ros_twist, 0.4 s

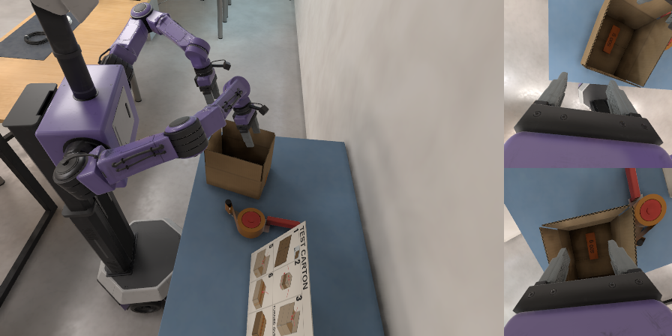R 562 57 257, 31 -14 -94, -42 -91 0, 73. L 422 222 307, 25 -14 -96, -23 -97 8, 73. Base. Camera 415 -776 1054, 12 64 -76, 99 -11 6

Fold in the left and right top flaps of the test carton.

right_twist: {linear: {x: 0.178, y: -0.086, z: -0.025}, angular: {x: -0.10, y: -0.20, z: 0.00}}
right_gripper: {position: 0.076}
left_twist: {linear: {x: -0.098, y: -0.125, z: -0.102}, angular: {x: 0.24, y: 0.19, z: -0.36}}
left_gripper: {position: 0.076}
cmd_vel: {linear: {x: 0.000, y: 0.000}, angular: {z: 0.000}}
